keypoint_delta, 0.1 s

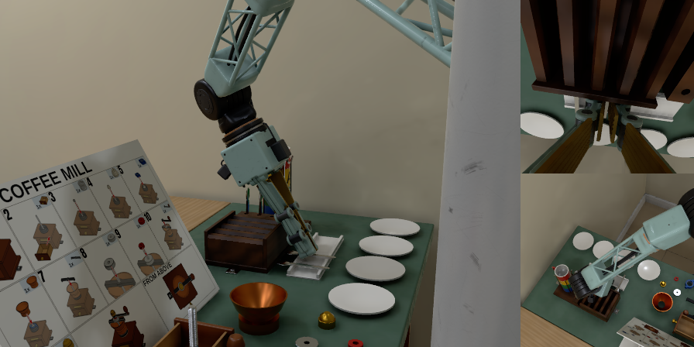R 84 419 1068, 47 87 -17, 33 0 94, 6. Base. Camera 454, 0 25 97, 100 1 0

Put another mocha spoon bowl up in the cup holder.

R503478490504503525500500515 B500500500
